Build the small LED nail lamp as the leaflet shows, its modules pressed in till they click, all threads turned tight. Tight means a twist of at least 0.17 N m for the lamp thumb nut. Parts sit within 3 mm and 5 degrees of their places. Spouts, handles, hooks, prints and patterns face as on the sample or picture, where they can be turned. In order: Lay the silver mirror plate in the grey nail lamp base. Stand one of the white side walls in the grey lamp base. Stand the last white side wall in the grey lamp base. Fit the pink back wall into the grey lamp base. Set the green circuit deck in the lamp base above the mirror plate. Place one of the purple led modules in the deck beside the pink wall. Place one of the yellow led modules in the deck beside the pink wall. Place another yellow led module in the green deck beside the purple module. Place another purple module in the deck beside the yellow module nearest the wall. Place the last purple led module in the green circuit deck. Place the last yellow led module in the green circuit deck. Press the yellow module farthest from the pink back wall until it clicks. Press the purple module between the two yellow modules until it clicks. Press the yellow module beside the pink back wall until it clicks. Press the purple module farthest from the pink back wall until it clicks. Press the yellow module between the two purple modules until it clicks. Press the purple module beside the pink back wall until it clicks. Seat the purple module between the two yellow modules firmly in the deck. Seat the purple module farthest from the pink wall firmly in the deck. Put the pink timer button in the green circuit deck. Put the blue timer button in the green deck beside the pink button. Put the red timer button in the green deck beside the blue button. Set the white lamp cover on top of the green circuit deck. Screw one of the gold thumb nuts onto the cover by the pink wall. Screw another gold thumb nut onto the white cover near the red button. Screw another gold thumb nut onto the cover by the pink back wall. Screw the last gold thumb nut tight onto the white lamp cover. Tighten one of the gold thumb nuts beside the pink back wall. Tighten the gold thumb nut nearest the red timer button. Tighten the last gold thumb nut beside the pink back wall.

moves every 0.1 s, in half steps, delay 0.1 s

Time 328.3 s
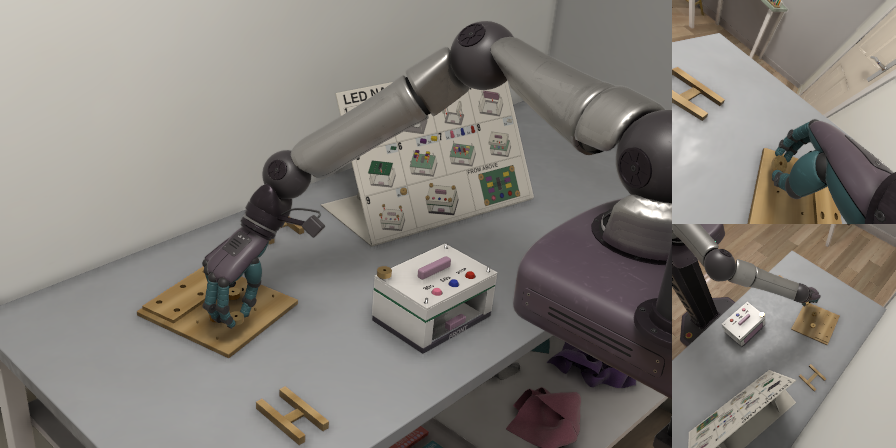C529 R470705544500600500425500434018t514530624i524563625m506563625r490542557l478541551e561603568

R627428532t502511497
R635436532500506500500
R637442533500508500500
R640448535500508500500
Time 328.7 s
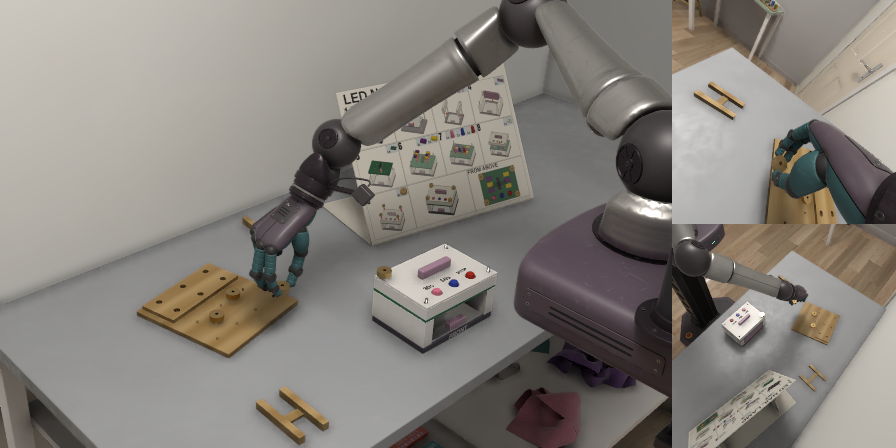C529 R489694549500600500422500437018t515530624i524563625m507563625r490543556l478542550e579589573

R642456535498508498500
R644462534498508498500
R644470534500508498500
R644476536500508500500
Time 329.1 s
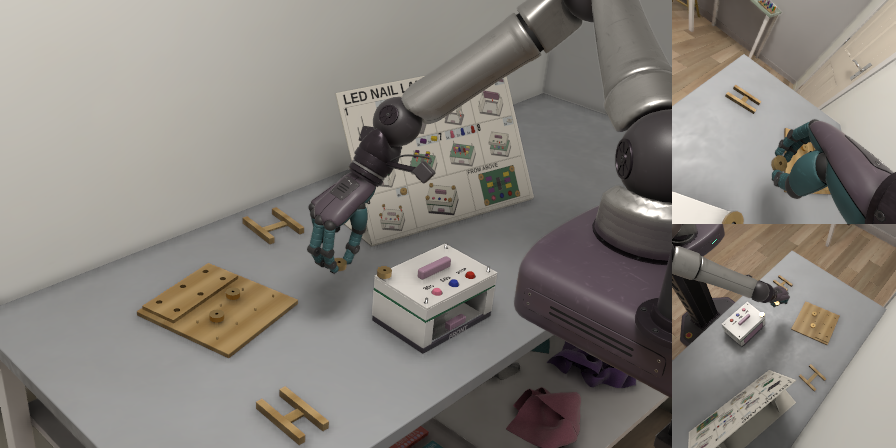C529 R512686555500600500419500441018t515530624i524563625m507563625r490543556l478542550e601580574

R646482536500508500500
R646490536500508500500
R646498536500508500500
R646506534500508498500
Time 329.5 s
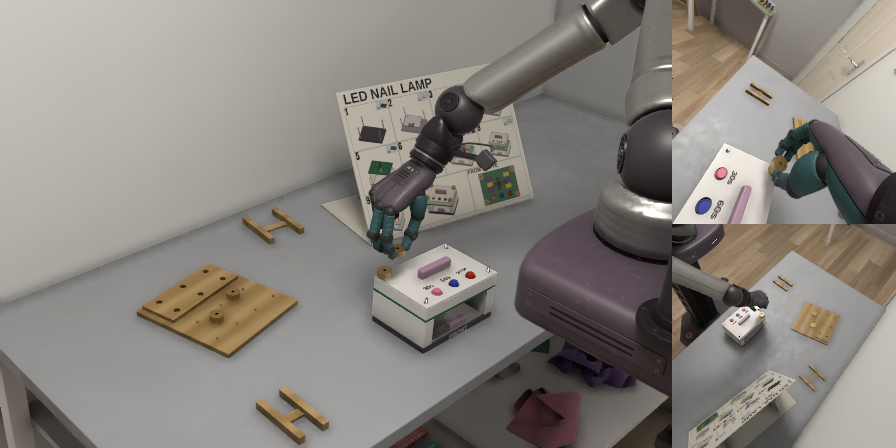C529 R532683560499600500417500444018t515530624i524563625m507563625r490543556l478542550e624575570

R644514534500508498500
R635522532500506498500
R620530529500506500500
R596534521
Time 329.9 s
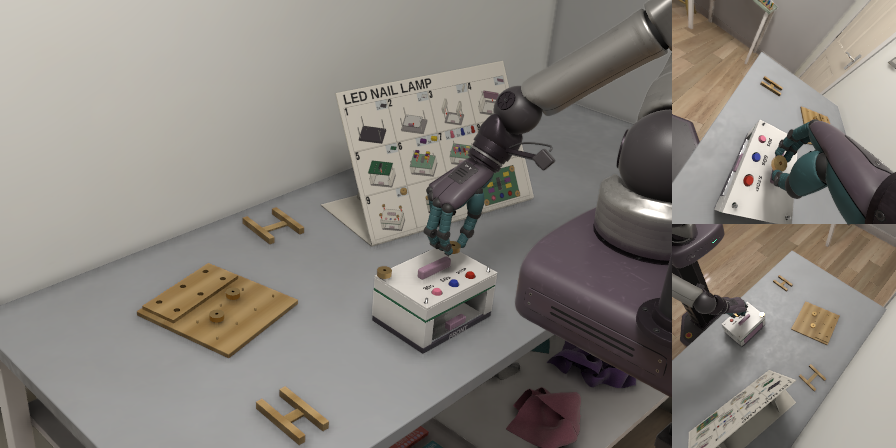C529 R555684566500600500415500448018t515530624i524563625m507563625r490543556l478542550e643576563

R568534515500504500500
R542526508
R521516504
hold
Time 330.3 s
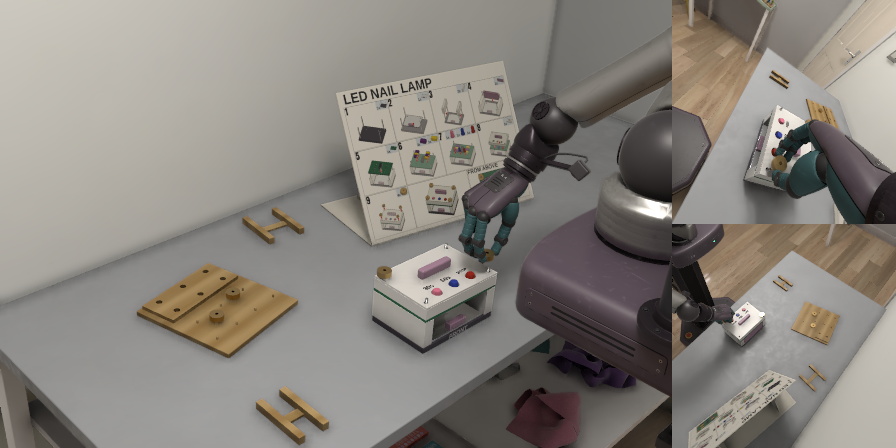C529 R570689569499600500413499450018t515530624i524563625m507563625r490543556l478542550e653580558

hold
hold
R500500498
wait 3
R497500496
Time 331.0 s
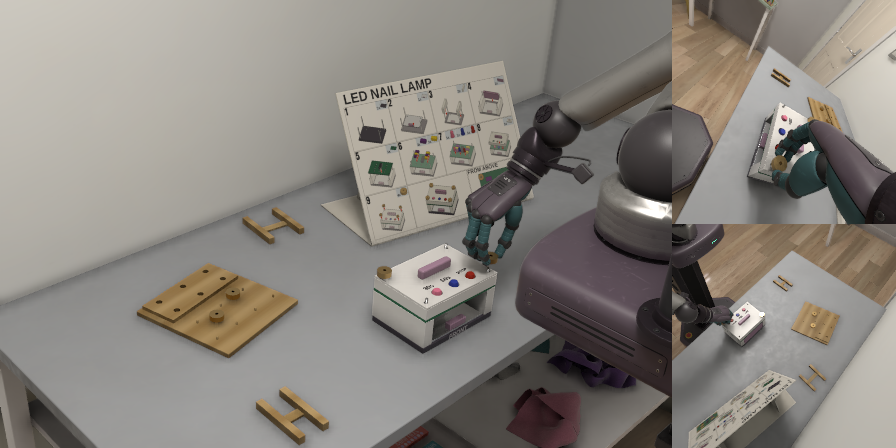C529 R572691570500600500413500450018t515530624i524563625m507563625r490543556l478542550e653581558

hold
hold
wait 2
R500502498500514498500
R500504498499526496500
